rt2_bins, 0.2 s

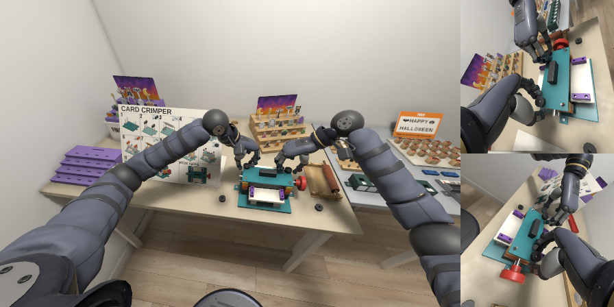R 542 -91 110, 0 -1 -100, 0 100 -1, 27, tips 15 25 123, 24 66 125, 7 67 124, -9 40 62, -21 39 56. L 529 60 111, 0 1 -100, -64 77 1, 31, tips 14 -23 124, 24 -70 125, 6 -69 125, -9 -40 65, -21 -40 59. Base. Camera 131 21 522, 72 18 -67, 25 -97 0

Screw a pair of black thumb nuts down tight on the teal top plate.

0 128 127 129 128 128 212 197 128 129 128 128 127 128 128 127 129 128 128 130 128 128 129 127 128 128 127 128 204 170 128 128 128 128 128 128 128 128 128 128 128 128 128 128 129 128 128 128
